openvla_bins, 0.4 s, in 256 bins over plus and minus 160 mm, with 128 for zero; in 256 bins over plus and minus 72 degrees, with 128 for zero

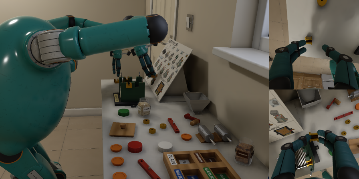R 77 -77 1169, 41 88 22, -17 31 -93, 15, tips 0 -16 144, 12 16 146, -12 16 145. L -105 -101 1551, -2 95 31, 25 30 -92, 44, tips 0 31 146, 12 -30 146, -12 -30 146. Base. Camera 1284, 2 -95 -32

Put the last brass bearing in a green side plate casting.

81 111 161 128 107 117 2 128 128 128 128 128 128 128 128 128 125 129 142 129 127 128 89 128 128 128 128 128 128 128 128 128 128 128 128
